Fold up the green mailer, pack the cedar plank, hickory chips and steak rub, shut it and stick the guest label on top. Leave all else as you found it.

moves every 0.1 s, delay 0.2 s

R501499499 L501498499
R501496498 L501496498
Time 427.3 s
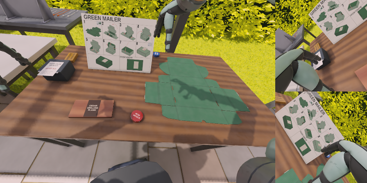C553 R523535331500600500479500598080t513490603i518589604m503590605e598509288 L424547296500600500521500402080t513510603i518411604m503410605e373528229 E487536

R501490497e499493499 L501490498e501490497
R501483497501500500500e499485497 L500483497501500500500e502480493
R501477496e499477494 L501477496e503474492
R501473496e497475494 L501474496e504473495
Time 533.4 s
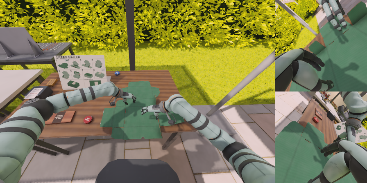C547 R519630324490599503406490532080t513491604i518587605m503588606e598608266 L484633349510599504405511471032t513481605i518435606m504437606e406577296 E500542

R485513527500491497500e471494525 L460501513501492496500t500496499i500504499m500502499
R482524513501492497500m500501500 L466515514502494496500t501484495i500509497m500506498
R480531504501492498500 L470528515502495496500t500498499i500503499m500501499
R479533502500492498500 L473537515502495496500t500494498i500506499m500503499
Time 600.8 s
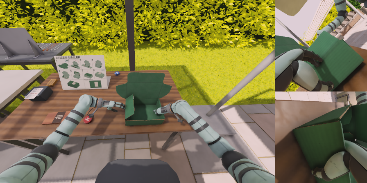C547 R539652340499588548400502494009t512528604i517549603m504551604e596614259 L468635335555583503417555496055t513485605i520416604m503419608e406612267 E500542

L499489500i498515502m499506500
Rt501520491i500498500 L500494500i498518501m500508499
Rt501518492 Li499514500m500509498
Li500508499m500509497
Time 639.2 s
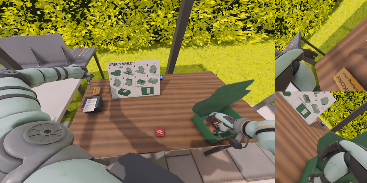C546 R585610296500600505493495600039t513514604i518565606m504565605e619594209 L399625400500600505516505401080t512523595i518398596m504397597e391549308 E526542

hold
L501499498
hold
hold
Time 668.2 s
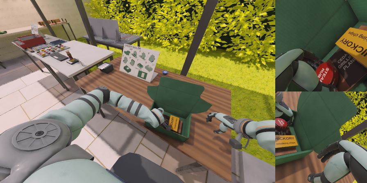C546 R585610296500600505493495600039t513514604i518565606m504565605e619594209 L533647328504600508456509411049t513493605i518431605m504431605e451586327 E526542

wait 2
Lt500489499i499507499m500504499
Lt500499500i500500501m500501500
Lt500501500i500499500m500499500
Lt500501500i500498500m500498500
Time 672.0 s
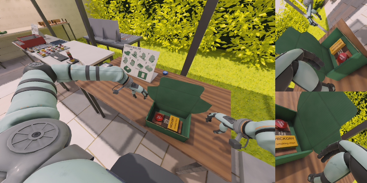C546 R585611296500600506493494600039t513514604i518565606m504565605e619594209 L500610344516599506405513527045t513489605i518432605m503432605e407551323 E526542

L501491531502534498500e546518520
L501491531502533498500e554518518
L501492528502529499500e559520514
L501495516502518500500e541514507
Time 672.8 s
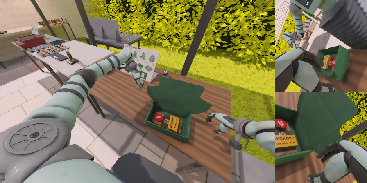C546 R585611295500600505493495600039t513514604i518565606m504565605e618594208 L499604365523597494455517588045t513489605i518432605m503432606e436565332 E526542

hold
R503497502501493500500t500497500i500503500m500503500
R508495506502480499500
R512493508503472498500
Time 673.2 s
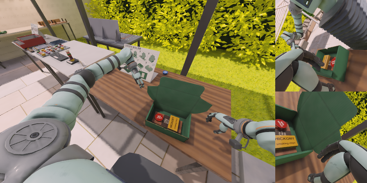C546 R585611295500600505493495600039t513514604i518565606m504565605e619594208 L500604365523597494454516588045t513489605i518432605m503432606e437565333 E526542

R514492509504470498500e503495506
R514492509504469498500e501497512
R513493509504469498500e501495516
R514493510504469498500e500494521
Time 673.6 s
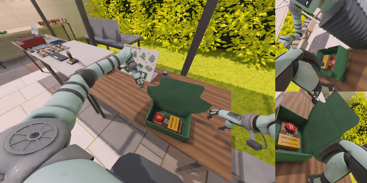C546 R589608299499600509458491590044t513511604i518568606m504568605e620591209 L500604365523597494454516588045t513489605i518432605m503432606e437565333 E526542

R514494510504469499500e499494526
R513495509504469499500e499493529
R513496509504469500500e498490532
R514496510504469500500e497487535
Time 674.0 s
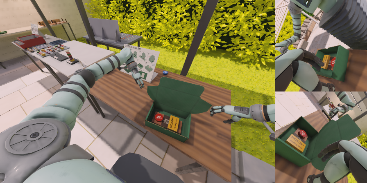C546 R596606304496599514421488560044t513511604i518568606m504568605e621589217 L500605365523597494454516588045t513489605i518432605m503432606e437565333 E526542

R514496510504469500500
R514497510504469501500
R514497511503469501500
R511497508503477500500
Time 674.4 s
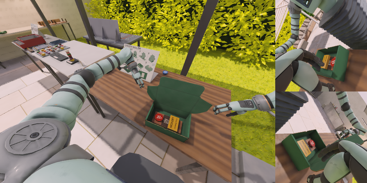C546 R602605308488598516403485516045t513511604i518568606m504568605e620583231 L499604365523597494454516588045t513489605i518432605m503432606e437565333 E526542

R505497503502490499500
hold
hold
hold
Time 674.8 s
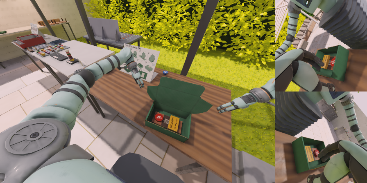C547 R606604312481597515403484483045t513511604i518568606m504568605e617575243 L499604365523597494454516587045t513489605i518432605m503432606e437564332 E526542

hold
R480502511 L521501491e516510500
R461503522 L541503483
R460502522 L542503482
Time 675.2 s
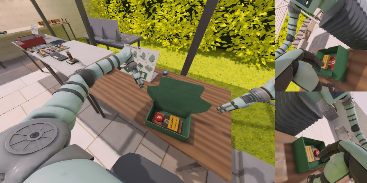C546 R606604312482597515403484483045t513511604i518568606m504568605e617575244 L499604365523597494454516587045t513489605i518432605m503432606e436565333 E526542

R467501516500500500500t500504500i500497500m500497500 L534500484t500497500i500503500m500503500
R476499510t500506500i500492500m500491500 L523499488t500492500i500509500m500509500
R485498505i500495500m500492500 L513498491t500497500i500502500m500501500
Rt500505500i500494500 L505498495t501487498i500507499m500504499
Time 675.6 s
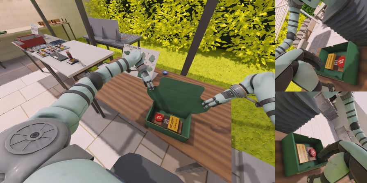C546 R591606321482597514403484483043t513511604i518568606m504568605e610578251 L516606358522597494454516587044t513489605i518432605m503432606e446569332 E526542

R499499499t500504500i500495500m500496500 L499499499t500497500i500503500m500505500
R502499498t500504500 Lt500497500i500504500m500505500
R502499497t500502500m500499500 L497499500i500500501m500501500
R502499497t500509498i499493498m500496499 L497499500t501487497i500508498m500503498
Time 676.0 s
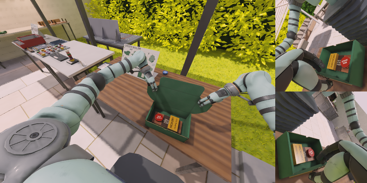C546 R587606323482597515403484483029t513518605i518560606m504560605e609579252 L520606356522597494454516588027t513479604i518440605m503439605e448570332 E526542

R502499497t500502500i499500500m500499500 L497499499t500499500i500502500m500502500
R500499497500504501500i500501500 L497498498500496499500t500496499i500503499
R499498496501508502500t500498501 L497498497499492498500t501492498i500505499m500505499
R497498494501512502500 L498499494498488498500t501489497i500507498m500506498
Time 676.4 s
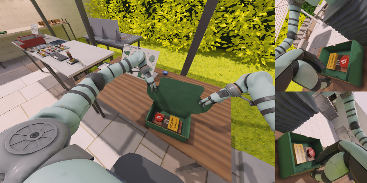C546 R588607322482597515403484483020t512523604i517554605m504557605e609579252 L519607357523597494454516588019t513475603i518445604m503441605e447570332 E526542

R496498494501515503500t501501500 L498498493498485497500t501494498i500503499m500505498
R495499494501517504500t501507498i500496499m500497499 L498498493499484497500t501497500i500500501m500505499
R495499494502517503500t502510498i500495499 L499498492498483497500t502497500i500500501m500507498
R495499494502515503500t502509498e499518483 L499499492498485497500t504489497i500504499m500509497
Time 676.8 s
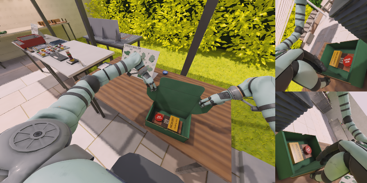C546 R587606321481596519402481500024t512520605i518557605m504558606e612584245 L518607355526596496441519578014t512473603i518450603m504441605e439573331 E526542

R495499495501513503500t503509498i500496499m500496498 L499499493498486497500t505486496i500506498
R494499495500512503500t503510498m500495498 L499499493498487497500t504488497i500504499m500507498
R494499495501512503500t503512497i500496499m500494498 L500499493499488497500t504489497m500509498
R494499495501511503500t504519494i499492497m500491497 L500499492499490498500t504481493i499507498m500512496
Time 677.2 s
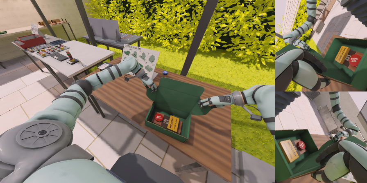C546 R586607319482595525405477522019t511523604i518552604m504557605e613591237 L518607353530595501425523562012t511473603i518452603m504443605e429576328 E526542

R493500495500508502500t504524491i499489496m500489496 L501500491499492499500t504481492i499507497m500512495
R493500496500506501500i499491496m500488495 L501500492499494499500t504483493i500506497m500513495
R492499497500505501500t504518492i500493497m500485494 L502499492499495499500t503487496i500504499
R491499497t504515494i500494498m500487495 L503500491499497499500t503491497i500503499m500510496
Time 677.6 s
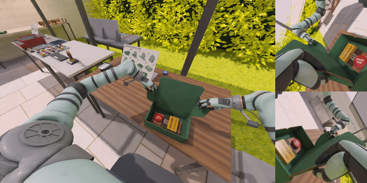C546 R583607317483595528411473536006t512531602i517544601m504556605e612595231 L518607350532595504417526550004t513468602i517457602m504445605e424578326 E526542

R490500498t504516494i500493498 L504500490t503488496i500504499
R489500499t504517492i500493497 L506501490499500500500t503482492i499508496m500510496
R489500500499499500500t504520491i499490495m500490496 L507501491t502481491i499509495
R490501500t503520491i499489495m500491497 L506501493499501501500t502480491i499512494m500509497
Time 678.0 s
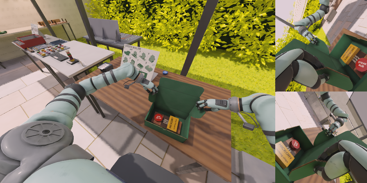C546 R580607317484594529413473540001t512533602i517543602m504551604e612597230 L520607347533594505415528546002t514467603i517456602m504449604e422579325 E526542

R491501501i500488494m500493498 L506501495i500513493
R493501502500499501500m500495498 L505501496500501500500i501514493m500506498
R494501502500498500500i502486493 L505501496500501500500
Rm500497499 Lt500481491i497514493m501504498
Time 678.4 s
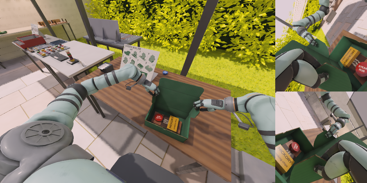C546 R576608317484595528412473540000t513534602i515544602m504546603e611598231 L522607344532595503415527546000t514465602i516455603m503454603e424579326 E526542

hold
Rt501518492i501485492
hold
hold
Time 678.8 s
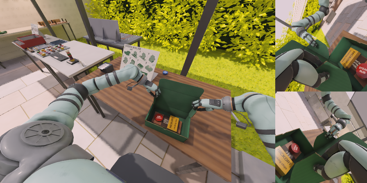C546 R574608317483595527412473538000t514534602i515544603m504545603e611598232 L524608343532595503416527547000t516465602i519455603m504455603e425579326 E526542

R496503494504500497500t499515494i500488494m500499500 L497503495506501498500t498485493i498511494m500502499
R492506488509501494500t499513495i499490495m499500500 L493506489511501497500t497488495i498510496m500501500
R490509484512501493500t498511496i497492496m499501501 L491509485513500495500t497489496i499510495m499500500
R490512482513500493500t497511496i496492496 L490511483513500494500t497491496i500511495
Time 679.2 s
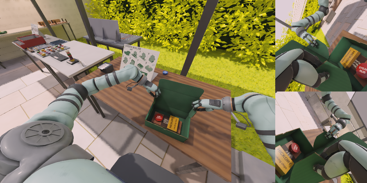C546 R574608316485594530411474538000t514534603i520544603m504545603e610599230 L523608342533594506416527548000t516465602i518455603m504455603e424580325 E526542

R490514482513499493500t498509497i498490495e484525473 L491514482513500494500t497492497e479512484
R491516483513499493500t498507497i499490495m500499499e480526472 L492516483513500493500i499510496
R492519485513499493500 L492518484514501493500i498509496m501500501
R493520486514500493500t499507498 L493520485514500493500t498492497i498508496m501499501
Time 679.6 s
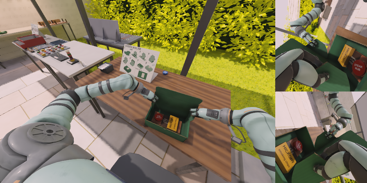C546 R570612310495588547409476534000t513533603i518544603m503547604e606608219 L519612336541588524418523552000t514466603i519456603m503454603e415584319 E526542

R493521487514500493500t499507498i501491496 L494521486514500493500t498493497m500501499
R493522488514500493500t500507498 L495521488514500493500
R494523489514499493500 L495523489514500493500
R496522491513499493500i499493496e468513473 L496521490513501494500t499491498m500502500
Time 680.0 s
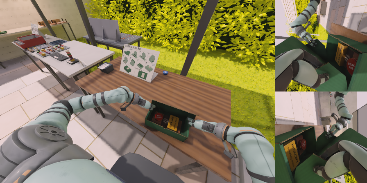C546 R567620304503577564407479530000t512533603i516544603m503546603e595618205 L516620330550577541421521557000t513467603i517456603m504454604e407592309 E526542

R498514494508500496500 L498513494509501497500i500508496
Lt500491497
Rt501509498i500490496m500498500
R499500500 L500499499500500500500
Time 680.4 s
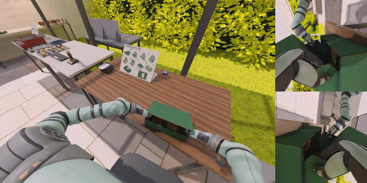C546 R566628301509564577405482526000t511532603i517544603m503546603e584623194 L515628327556564553423517561000t512467603i517456603m503455603e404600300 E526542

L500499499
hold
R500499500499500500500t501507498i501493497 L500498500499500500500t500493498i499507498
R501493503495500502500t500502499i500498499m500500499 L502492503496500502500t500498499i500502499m500501500
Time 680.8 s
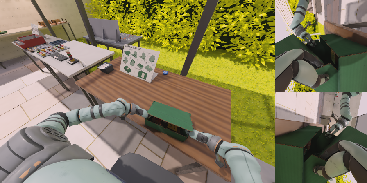C546 R566628301509563577405482526000t511532604i516543603m503545604e583623194 L515629327556563553422517561000t513467603i518456603m503455604e404600299 E526542

R502486507492500504500t500499500i500501500m500501500 L503485506492500504500t500501500i500499500m500499500
R503482509490500505500t500499500i499501500m500502500 L504482508490500505500t500501500i500498500m500498500
R504482508490500505500t500499500i499502500m500503501 L504483509490501505500t500501500i500498500m500497500
R502486504492500504500t500498500i499503500m500503500 L502486505492501504500t500502500i500497500m500497500
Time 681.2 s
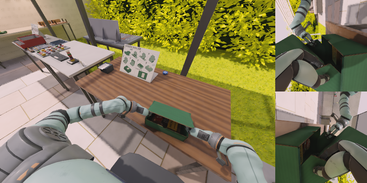C546 R566626303508568573406481528001t511531604i517544603m503545603e587622198 L516626329554568549422519560001t513469603i518456603m503455604e405597303 E526542

R499489499495500503500t501494500i500507501m500506501 L499489499495500503500t500506500i500493500m500493500
R495493491497500501500t501491500i501509501m500509501e502499499 L496493491497500502500t500509500i500492501m500491501
R492497483499500500500t502492500i501508501e496503490 L493496485t500507501i500492502
R489498476t501496500i501506501m500505501e494503480 L488498478499500500500
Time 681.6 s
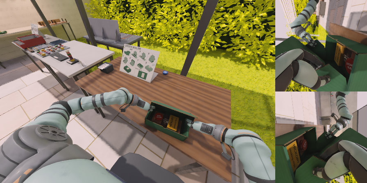C546 R567620304503577564407479530008t511527604i516548604m503549604e595618205 L516621330549577540421521558008t513472604i518452603m503451604e406591309 E526542

R492497472500501501500i501504501e495501475 L483499476497500501500t500503501i500495501m500496501
R509492475499505503500t500496500i501507500m500506500e502496475 L477501490489500505500t500508500i500491500m500492500
R527489482498509505500i501506500e509492478 L471505508480499510500t500513500i500486500m500487500
R536485493498514507500e510491486 L468506521473498513500m500489500
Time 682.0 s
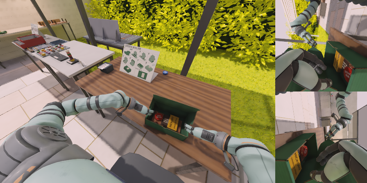C546 R563619295503578563407479531023t512521604i517556605m503557605e593619197 L511620322548579538421521557023t512479605i518444605m503443605e401589306 E526542

R537480503498517510500e508493496 L468506528471498514500
R531474517499522513500e503500513 L475506533475499512500
R524470530501527515500e497507529 L486506536480500509500
R520468537502529515500e492509541 L501507541487501505500
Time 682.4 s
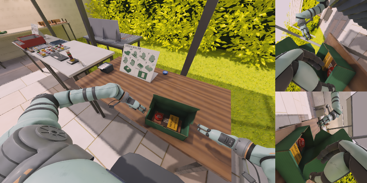C546 R577613291507580559418471549032t512517604i518562605m503562605e597615191 L497623329532594507415525546048t512491605i518430605m503430605e398578310 E526542

R518467539502529516500e489508548 L514508546494501501500
R514467538502528516500e485506551 L520509548497501500500
R507468534503526514500e481504552 L522509548498502500500
R488469523503521510500e476503547 L524508546499502500500
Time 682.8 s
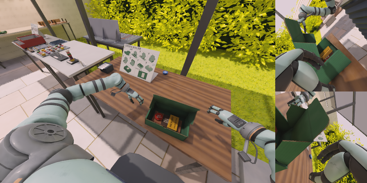C546 R587600306511582556453454576032t512517604i518562605m503562605e595618207 L496627346525596486414528542049t512492605i518430605m503430605e411580319 E526542

R469471512503515507500e471504541 L526508540500501500500e570506515
R457471505503511505500e475500536 L533507521500500500500e564509506
R452472502503509504500e488493533 L541509501500500500500
R450472500504509503500e495487533 L547508488
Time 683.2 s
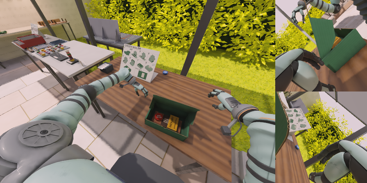C546 R583588316515582555487447584032t512517604i518562605m503562605e585619226 L506631366525595481415531543049t512492605i518430605m503430605e438583327 E526542

R451475499504508503500e494485534 L549508480
R455485496504509504500e489489527 L547508477
R459496491504511504500e486495517 L544508478
R462504486505512505500e485500508 L537507479
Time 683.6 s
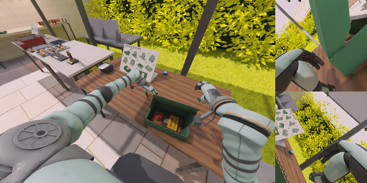C546 R562576318519580557502442581032t512517604i518562605m503562605e580615241 L525636363525595480415531543049t512492605i518430605m503430605e456586326 E526542

R465511482507513505500e480506500 L531507480
R466514481507513505500e472512494 L524506483
R469513482506512504500e468512493 L517504487
R480507489503508502500e480506495 L509501492
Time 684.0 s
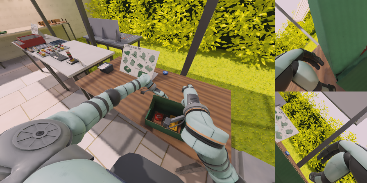C546 R545578313524577559521436574032t512517604i518562605m503562605e572615246 L542640355525595481415531543049t512492605i518430605m503430605e465588323 E526542

R493502496e493501498
hold
hold
hold
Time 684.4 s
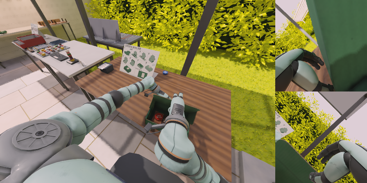C546 R537582308529574561532433567032t512517604i518562605m503562605e564618244 L547641351525595481415531543049t512492605i518430605m503430605e469589322 E526542

hold
R500498498
L499498498
L500498497
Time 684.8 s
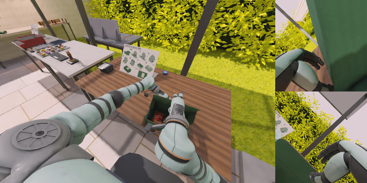C546 R537582308529574560531433567032t512517604i518562605m503562605e563618244 L547642351525595481415531543049t512492605i518430605m503430605e468589322 E526542

L500498498
R500498499
hold
R503499504500500501500 L499498497
R508500514499499501500 L498498495
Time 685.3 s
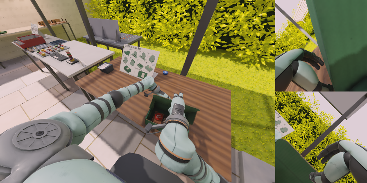C546 R537582308529574560531433567032t512517604i518562605m503562605e563618244 L547641351525595481415531543049t512492605i518430605m503430605e468589322 E526542

R510506518 L497498495
R509516516501500500500
R507517510502500499500t501505500i500496500m500496500e524498496
R504510504
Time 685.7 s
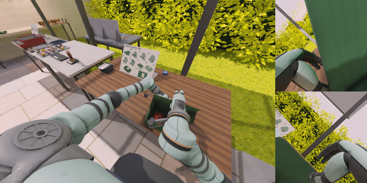C546 R540584314528575560531434568032t512517604i518562605m503562605e567617244 L546641350525595481415531543049t512492605i518430605m503430605e466590322 E526542

R501504501i500496500m500496500
Rt500504500i500496500m500496500
Rt500503500i500496500m500496500
Rt500503500i500496500m500496500
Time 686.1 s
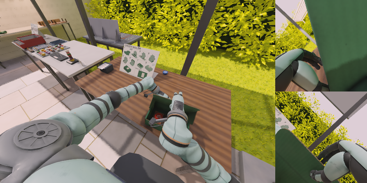C546 R541589317528574561531433567024t513521604i518558605m503558605e573616243 L546641350525595481415531543049t512492605i518430605m503430605e465590322 E526542

Rt500503500i500496500m500496500
Rt500503500i500496500m500496500
R500498499501500500500t500504500i500496500m500496500
Rt500504500i500496500m500495500
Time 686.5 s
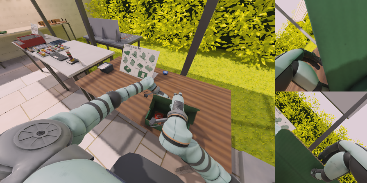C546 R541589317528574561531433567015t513525604i518553605m503553605e573617243 L546641350525595481415531543049t512492605i518430605m503430605e465590322 E526542

Rt500504500i500496500m500495500
Rt500504500i500496500m500495500
Rt500504500i500496500m500495500
Rt500504500i500496500m500495500
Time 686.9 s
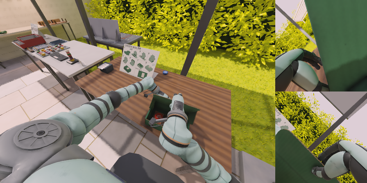C546 R541588317528574561531432567006t513529604i518548605m503547605e573616243 L546641350525595481415531543049t512492605i518430605m503430605e465590322 E526542

Rt500505500i500495500
Rt500506498i499497499m501498499
Rt501516493i499491495m501495496
Rt503526486i498485491m501491494
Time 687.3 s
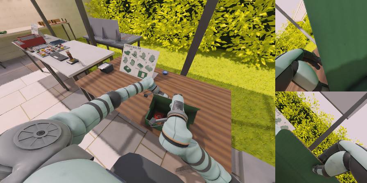C546 R541588317528574561531432567000t513532605i518545606m503544606e573616243 L546641350525595481415531543049t512492605i518430605m503430605e465590322 E526542

Rt503527485i499484491
Ri498483492m500490495
Rt503525487
R499499497504500498500i499483491
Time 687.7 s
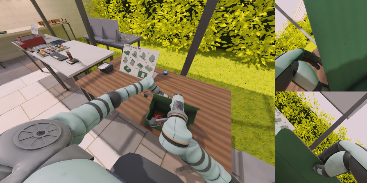C546 R541589317528574561531432567000t513534603i518544605m504544605e573616243 L546641350525595481415531543049t512492605i518430605m503430605e465590322 E526542

R499502495511500495500
R498503493516500493500
R498504493517500493500
R498505493517500493500e520493496
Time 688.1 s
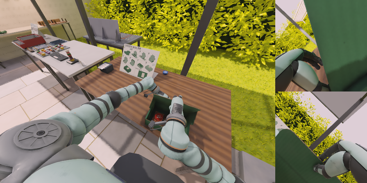C546 R541589316532565569527424559000t512534604i517544605m501544605e577616242 L546641350525595481415531543049t512492605i518430605m503430605e465590322 E526542

R497507493516501492500e516494498
R496509492515501493500
R496512491514500494500i499482491m503489494
R497514492512499495500 L500498499
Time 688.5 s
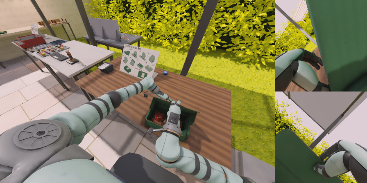C546 R540591314539542582518409538000t512535603i517545605m501544605e585614240 L546641350525595481415531543049t512492605i518430605m503430605e466590322 E526542

R498515494508500496500
R498515496505500497500
R499517499504500498500t504523488i499481490m504488493
R501518502
